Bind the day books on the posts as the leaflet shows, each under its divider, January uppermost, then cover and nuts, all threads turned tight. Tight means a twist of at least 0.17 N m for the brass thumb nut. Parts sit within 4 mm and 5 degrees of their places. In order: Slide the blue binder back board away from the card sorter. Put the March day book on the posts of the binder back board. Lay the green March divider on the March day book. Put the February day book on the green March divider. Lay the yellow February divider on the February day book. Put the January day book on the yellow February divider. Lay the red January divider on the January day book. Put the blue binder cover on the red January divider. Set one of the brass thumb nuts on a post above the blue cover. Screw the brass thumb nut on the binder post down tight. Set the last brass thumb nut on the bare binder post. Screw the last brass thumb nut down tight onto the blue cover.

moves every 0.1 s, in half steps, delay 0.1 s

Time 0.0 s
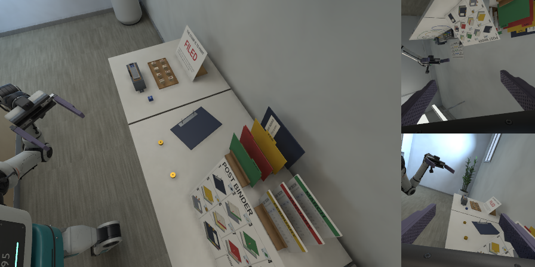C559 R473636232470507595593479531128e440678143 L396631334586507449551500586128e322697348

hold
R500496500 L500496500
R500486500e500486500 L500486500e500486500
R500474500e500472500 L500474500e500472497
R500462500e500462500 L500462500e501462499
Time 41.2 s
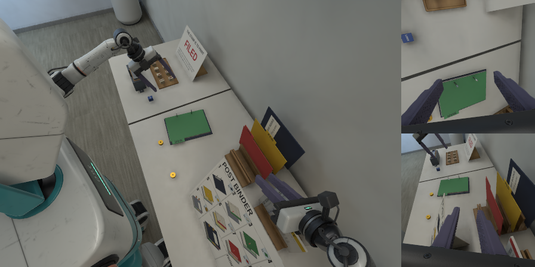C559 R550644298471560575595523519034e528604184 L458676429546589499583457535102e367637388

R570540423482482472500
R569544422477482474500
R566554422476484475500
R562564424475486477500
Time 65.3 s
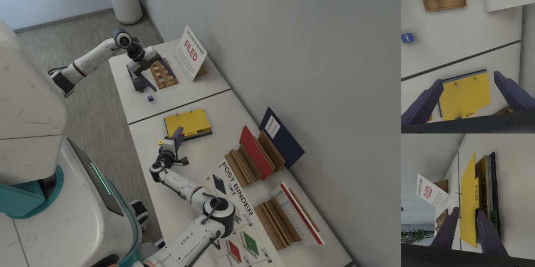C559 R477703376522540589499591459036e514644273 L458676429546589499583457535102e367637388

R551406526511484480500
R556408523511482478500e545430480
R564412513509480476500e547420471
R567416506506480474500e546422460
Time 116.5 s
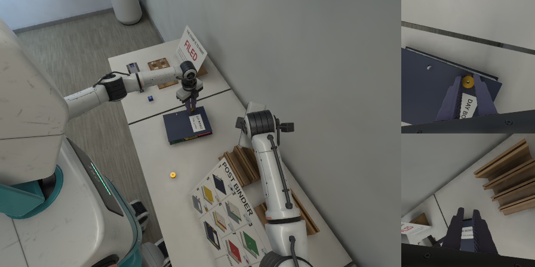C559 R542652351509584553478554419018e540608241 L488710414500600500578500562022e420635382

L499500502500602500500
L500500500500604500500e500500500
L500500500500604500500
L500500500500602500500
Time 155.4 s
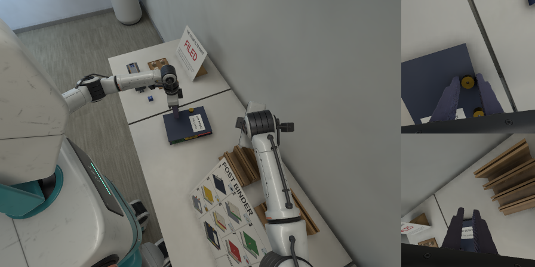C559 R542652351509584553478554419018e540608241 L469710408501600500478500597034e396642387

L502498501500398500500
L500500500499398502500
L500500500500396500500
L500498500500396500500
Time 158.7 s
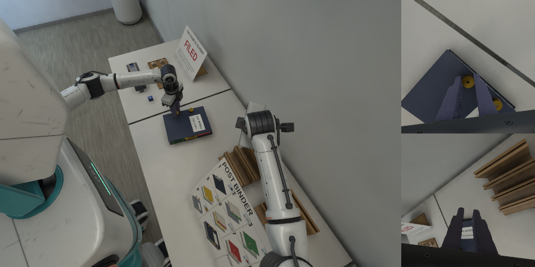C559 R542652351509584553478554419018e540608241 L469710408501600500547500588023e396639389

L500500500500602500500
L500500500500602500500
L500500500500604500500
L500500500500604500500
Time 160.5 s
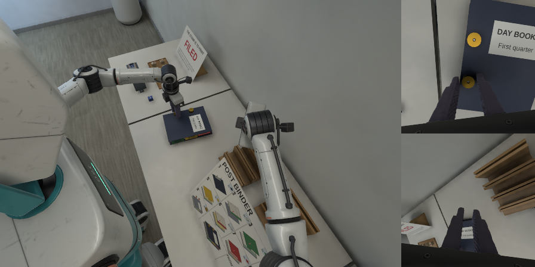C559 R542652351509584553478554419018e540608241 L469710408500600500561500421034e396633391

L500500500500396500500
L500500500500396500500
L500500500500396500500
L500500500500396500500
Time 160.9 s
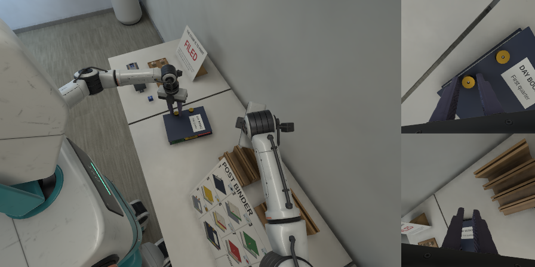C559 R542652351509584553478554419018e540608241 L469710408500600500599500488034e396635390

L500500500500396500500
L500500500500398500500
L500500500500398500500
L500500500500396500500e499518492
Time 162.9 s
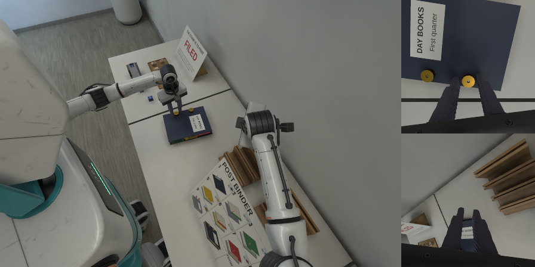C559 R542652351509584553478554419018e540608241 L469710408500600500421500438034e399650382

hold
hold
hold
hold
hold
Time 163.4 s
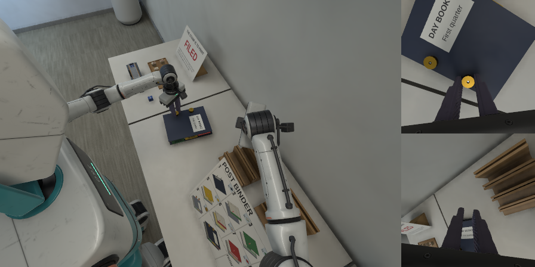C559 R542652351509584553478554419018e540608241 L469710408501600500439500421024e399651381

L500500500500542500500
L500500500502584501500
L500500500502600501500
L500500500500604500500
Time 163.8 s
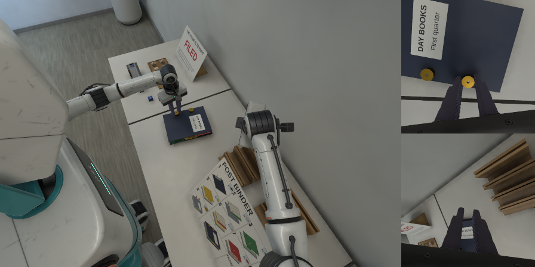C559 R542652351509584553478554419018e540608241 L469710408500600500413500451024e399649383

L500500500500604500500e496490507
L500500500500604500500
L500500500500604500500
L500500500500602500500
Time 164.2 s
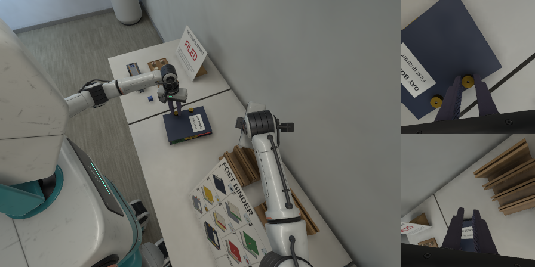C559 R542652351509584553478554419018e540608241 L469710408500600500404500527024e398646385

L500500500500602500500
L500500500500604500500
L500500500500604500500
L500500500500604500500
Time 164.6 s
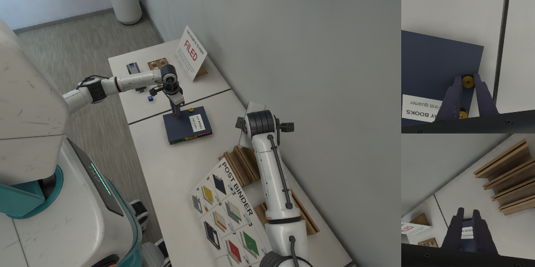C559 R542652351509584553478554419018e540608241 L469710408500600500451500587024e397643387

L500500500500604500500
L500500500500604500500
L500500500500602500500
L500500500500602500500
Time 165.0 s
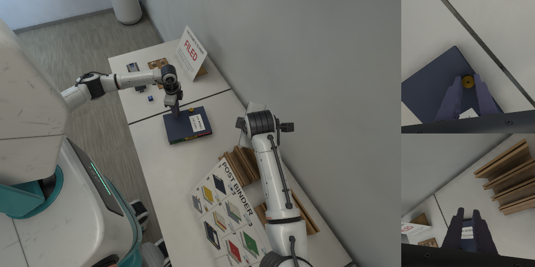C559 R542652351509584553478554419018e540608241 L469710408500600500527500596024e396640389

L500500500500604500500
L500500500500604500500
L500500500500604500500
L500500500500604500500
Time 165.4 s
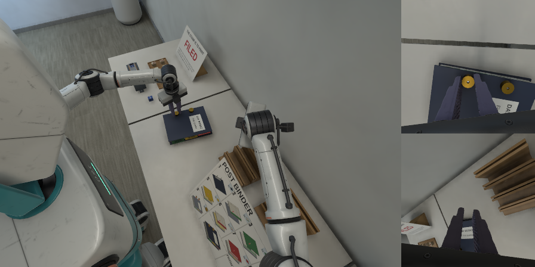C559 R542652351509584553478554419018e540608241 L469710408500600500587500549024e396637390

L500500500500604500500e497498500
L500500500500602500500
L500500500500602500500
L500500500500604500500
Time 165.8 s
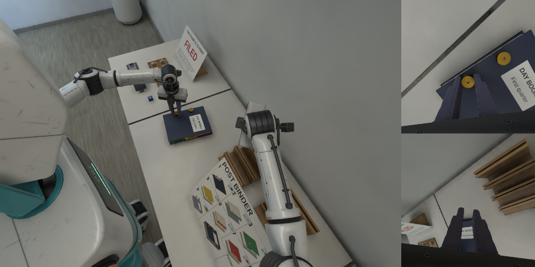C559 R542652351509584553478554419018e540608241 L469710408500600500596500474024e396636390

L500500500500604500500
L500500500500596500510
L500500500500562500500
L500500500500524500500
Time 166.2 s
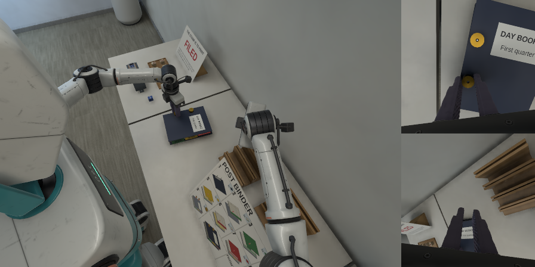C559 R542652351509584553478554419018e540608241 L469710408500600500555500416024e396633391

hold
hold
hold
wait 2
L500500500500456500500
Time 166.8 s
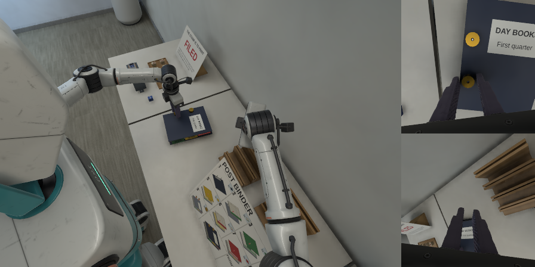C559 R542652351509584553478554419018e540608241 L469710408500600500551500414034e396633391

L500500500500410500500
L500500500500396500500
L500500500500396500500
L500500500500396500500
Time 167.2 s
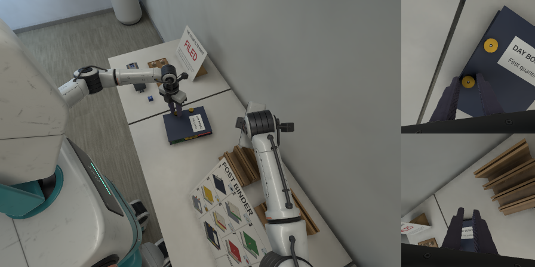C559 R542652351509584553478554419018e540608241 L469710408500600500587500451034e396634391

L500502500500396500500
L500500500500396500500
L500500500500396500500
L500500500500398500500
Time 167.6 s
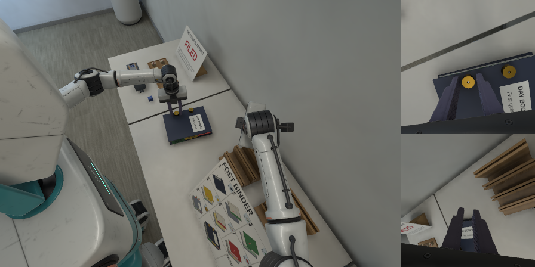C559 R542652351509584553478554419018e540608241 L469710408500600500596500527034e396636390

L500500500500398500500
L500500500501396498500e498518493
L500500500501396498500
L500500500500396500500
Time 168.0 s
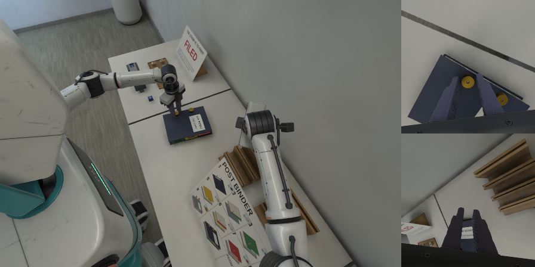C559 R542652351509584553478554419018e540608241 L469710408500600500549500587034e396639389

L500500500500396500500
L500502500500398500500
L500500500500398500500
L500500500500396500500
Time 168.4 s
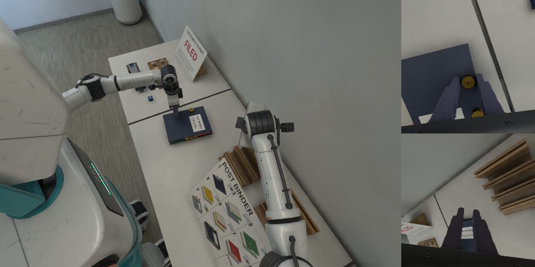C559 R542652351509584553478554419018e540608241 L469710408500600500473500596034e397642388

L500500500500396500500
L500500500500396500500
L500500500500396500500
L500500500500398500500e504520488
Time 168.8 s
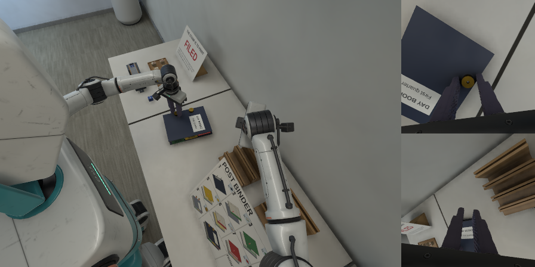C559 R542652351509584553478554419018e540608241 L469710408500600500413500549034e397644386

L500500500500398500500
L500502500500396500500
L500500500500396500500
L500500500500396500500
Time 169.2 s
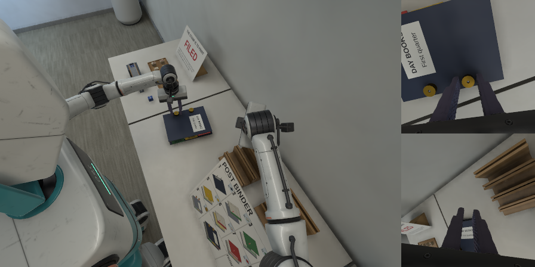C559 R542652351509584553478554419018e540608241 L469710408501600500404501473034e398648384

L500500500500404500466
L500500500499442502500
L500500500
hold
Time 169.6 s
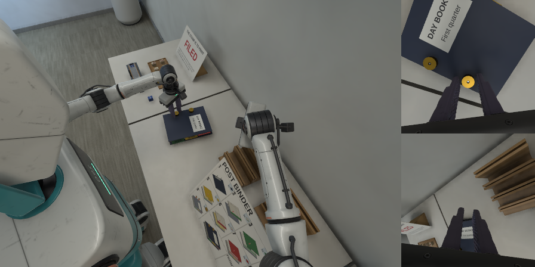C559 R542652351509584553478554419018e540608241 L469710408501600500439500420034e399651382

hold
hold
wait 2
L500500500501542498500
L500500500501586498500
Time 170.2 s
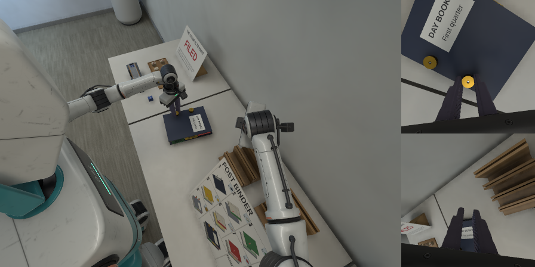C559 R542652351509584553478554419018e540608241 L469710408500600500440500420022e399651382

L500500500500602500500
L500500500500602500500e496488507
L500500500501602498500
L500500500501604498500
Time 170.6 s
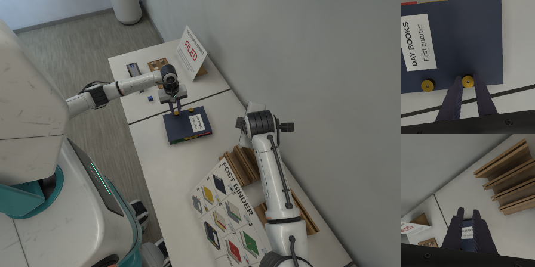C559 R542652351509584553478554419018e540608241 L469710408500600500402500478022e398648384

L500500500500604500500
L500500500500604500500
L500500500500604500500
L498500499500604500500
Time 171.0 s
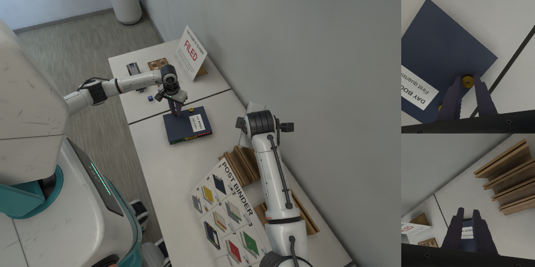C559 R542652351509584553478554419018e540608241 L469710408500600500416500554022e397644386

L498500499500602500500
L500500500500602500500
L500500500500604500500
L500500500500604500500
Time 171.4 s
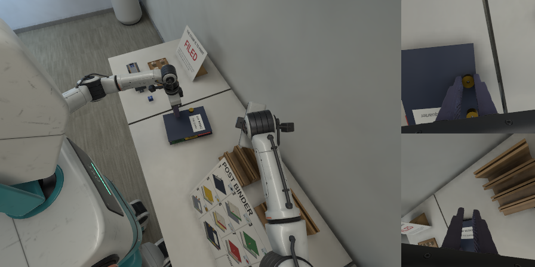C559 R542652351509584553478554419018e540608241 L469710408500600500478500598022e397641388

L499500502501604498500
L499500502501604498500
L499500502500604500500
L499500502502604501500
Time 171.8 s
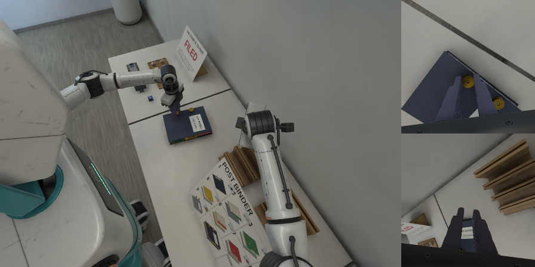C559 R542652351509584553478554419018e540608241 L469710408501600500554500584022e396638389

L499500502502604501500e499496502
L499500502500604500500
L499500502500604500500
L499500502501602498500
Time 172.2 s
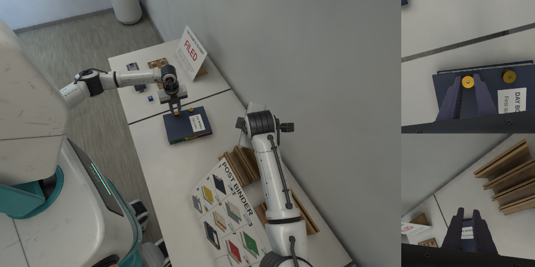C559 R542652351509584553478554419018e540608241 L469710408500600500598500521022e396636390

L500500500501602498500
L502500501500604500500
L502500501500604500500
L502500501501598498512
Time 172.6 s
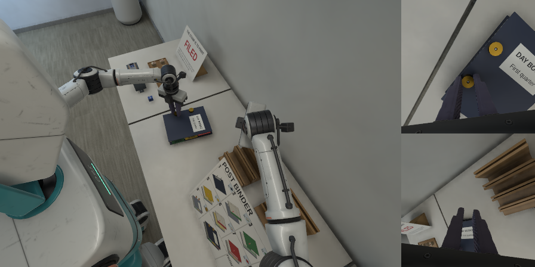C559 R542652351509584553478554419018e540608241 L469710408500600499584499446022e396634391

L502500501501562498500
L502500501501524498500
hold
L500500500
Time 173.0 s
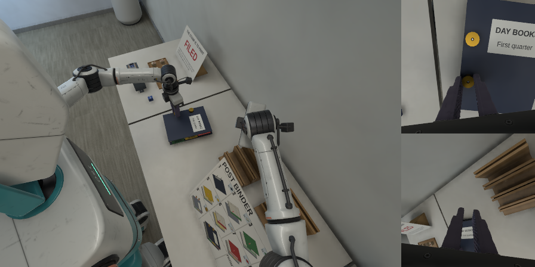C559 R542652351509584553478554419018e540608241 L469710408501600500550499413026e396633391

hold
hold
hold
hold
L500500500499454502500
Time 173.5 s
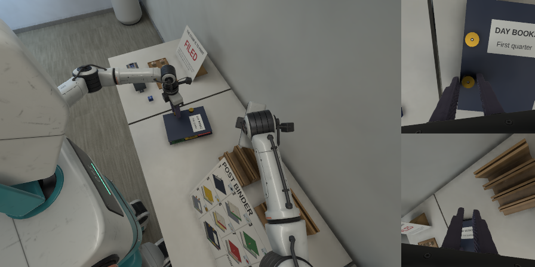C559 R542652351509584553478554419018e540608241 L469710408501600500550500413034e396633392

L500500500499410502500
L500500500500396500500
L500500500500396500500
L500500500500396500500
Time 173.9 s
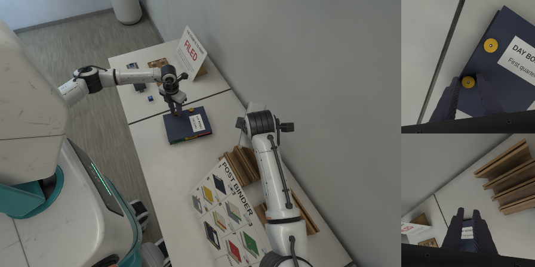C559 R542652351509584553478554419018e540608241 L469710408500600500587500451034e396634391

L500500500500396500500
L501500498500396500500
L501500498500398500500
L500500500500398500500e501516493
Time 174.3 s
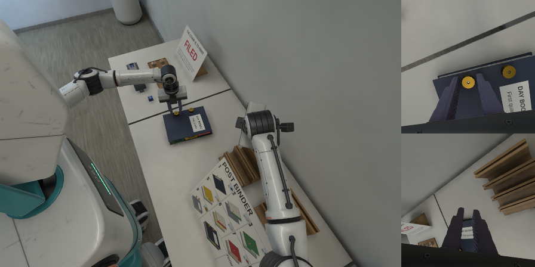C559 R542652351509584553478554419018e540608241 L469710408500600500596500527034e396636390

L499500502500396500500
L500500500498396499500
L500500500500396500500
L500500500500396500500
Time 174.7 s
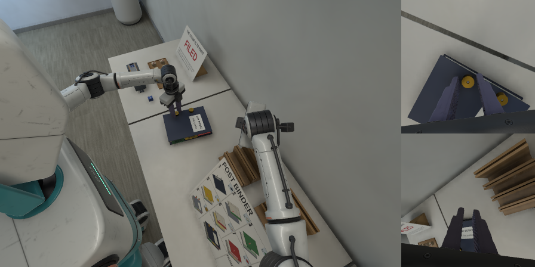C559 R542652351509584553478554419018e540608241 L469710408500600500549500587034e396639389

L500500500500396500500
L500500500500398500500
L500500500500398500500
L500500500500396500500
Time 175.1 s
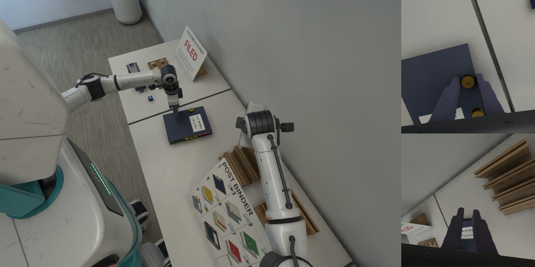C559 R542652351509584553478554419018e540608241 L469710408500600500473500596034e396641388

L500500500500396500500
L500500500500396500500e504520488
L500500500500396500500
L500502500500398500500
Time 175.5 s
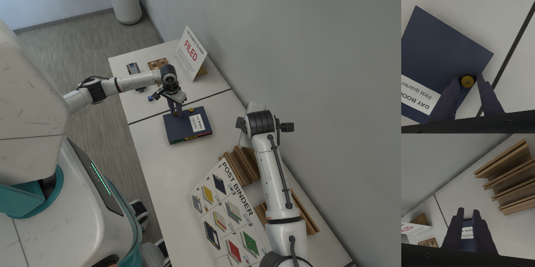C559 R542652351509584553478554419018e540608241 L469710408501600500413501549034e397644386

L500500500500398500500
L501500498500396500500
L500500500499396502500
L500500500499396502500
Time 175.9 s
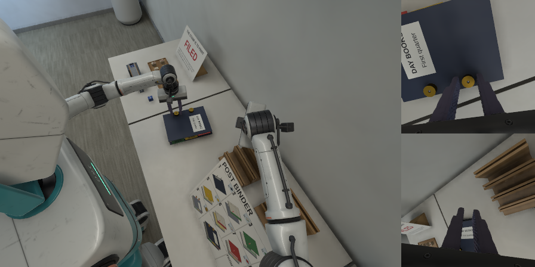C559 R542652351509584553478554419018e540608241 L469710408501600500404501473034e398648384

L500500500500396500500
L500502500500398500500
L500500500500404500466e511520483
L500500500499442502500
